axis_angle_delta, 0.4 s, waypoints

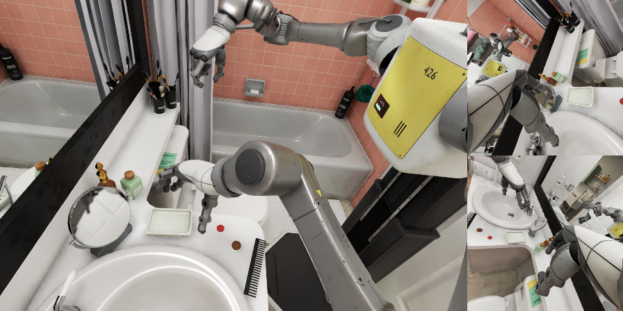R 601 -123 334, 1 0 -100, 65 76 0, 27, tips 15 20 122, 17 79 124, 7 47 80, -11 43 72. L 601 230 233, 28 13 -95, -72 68 -12, 101, tips 9 8 133, 25 -106 137, 6 -110 135, -11 -111 131. Camera 540 532 660, -5 -74 -67, -99 -4 11

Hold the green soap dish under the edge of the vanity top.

right position: -2.0 1.3 -3.2; rotation: 0.01 0.02 1.00 17.7; gripper: 2.3; thumb: 0.0 0.3 0.0; index: 0.0 -0.3 -0.1; middle: 0.0 -0.1 0.0; ring: 0.0 0.0 -0.1
left position: 0.3 -3.5 -6.1; rotation: 0.25 -0.28 -0.93 16.3; gripper: 10.1; thumb: 0.0 0.0 0.0; index: 0.0 -0.5 -0.2; middle: 0.0 0.0 0.0; ring: 0.0 0.0 0.0
